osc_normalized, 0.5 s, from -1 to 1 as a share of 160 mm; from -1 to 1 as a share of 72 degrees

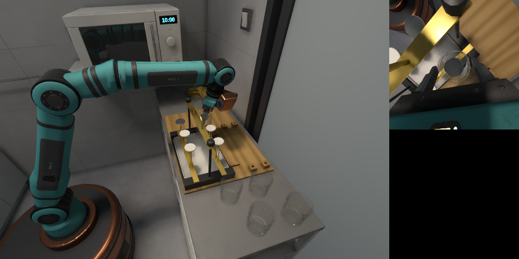R 809 -153 943, -20 20 -96, 73 68 -1, 80. Base. Camera 421 -724 1420, 39 67 -63, 85 -52 -3

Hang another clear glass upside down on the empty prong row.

[0.036, -0.135, 0.619, 0.027, -0.055, 0.035, -0.46, 0.000, 0.000, 0.000]
